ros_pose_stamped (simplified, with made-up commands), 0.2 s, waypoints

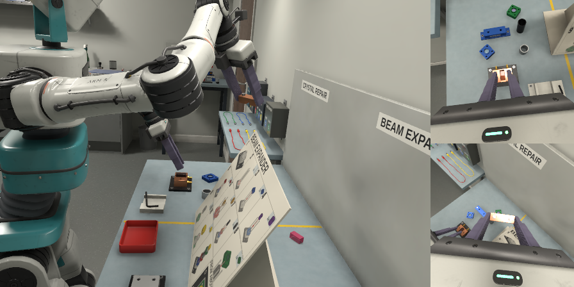R 564 -123 345, 52 22 -83, 39 -92 0, 67. L 422 81 78, 46 -12 -88, -24 -97 0, 28. Base. Camera 208 -932 497, 30 90 -31, 95 -30 6
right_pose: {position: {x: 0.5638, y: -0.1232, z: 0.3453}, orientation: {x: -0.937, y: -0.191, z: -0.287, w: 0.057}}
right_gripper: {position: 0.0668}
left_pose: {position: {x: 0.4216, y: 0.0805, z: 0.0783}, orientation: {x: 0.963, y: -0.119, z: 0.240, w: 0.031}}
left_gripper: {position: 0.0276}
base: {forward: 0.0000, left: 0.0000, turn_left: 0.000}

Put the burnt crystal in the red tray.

right_pose: {position: {x: 0.5636, y: -0.1231, z: 0.3460}, orientation: {x: -0.937, y: -0.191, z: -0.288, w: 0.057}}
right_gripper: {position: 0.0567}
left_pose: {position: {x: 0.4229, y: 0.0808, z: 0.0611}, orientation: {x: 0.963, y: -0.119, z: 0.240, w: 0.030}}
